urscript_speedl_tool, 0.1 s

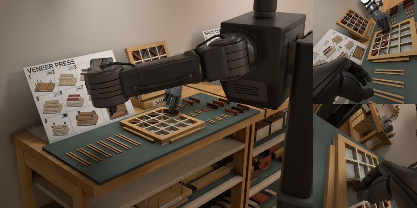R 64 646 1663, -28 96 -5, -2 -5 -100, 2, tips 12 31 105, 17 46 104, 4 46 104, -8 33 56, -18 33 51. L -150 541 1382, 0 100 0, -2 0 -100, 13, tips 13 -27 105, 20 -52 106, 5 -52 105, -8 -34 56, -18 -33 50. Base. Camera 705, 0 35 94, 100 0 0

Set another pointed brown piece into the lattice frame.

speedl(in_tool([0.015, -0.003, 0.012, 0.00, 0.00, 0.00]), a=5) # right
rq_move(255) # right
set_thumb([0.000, 0.000, 0.000]) # right
set_index([0.000, 0.000, 0.000]) # right
set_middle([0.000, 0.000, 0.000]) # right
set_ring([0.000, 0.000, 0.000]) # right
set_little([0.000, 0.000, 0.000]) # right
speedl(in_tool([0.000, 0.000, 0.000, 0.00, 0.00, 0.00]), a=5) # left
rq_move(214) # left
set_thumb([0.000, 0.000, 0.000]) # left
set_index([0.000, 0.000, 0.000]) # left
set_middle([0.000, 0.000, 0.000]) # left
set_ring([0.000, 0.000, 0.000]) # left
set_little([0.000, 0.000, 0.000]) # left
set_base([0.000, 0.000, 0.00])
